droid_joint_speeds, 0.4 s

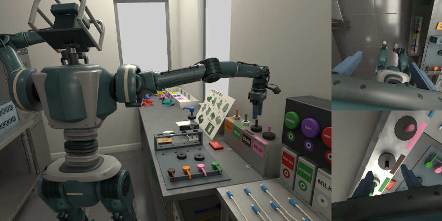R joints -26 102 -6 36 123 -81 69, 257 -783 253, 1 0 -100, -83 55 0, 64. L joints 142 41 -102 112 134 -97 70, 322 144 487, 0 0 -100, 0 -100 0, 110. Torso joints 475. Base. Camera -796 -425 595, 96 9 -28, 8 -100 -5

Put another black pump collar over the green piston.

[-0.01, 0.01, 0.03, -0.02, -0.02, -0.03, -0.17, 0.42, 0.00, 0.00, 0.00, 0.00, 0.00, 0.00, 0.00, 0.00, 0.000, 0.000, 0.000, 0.000]
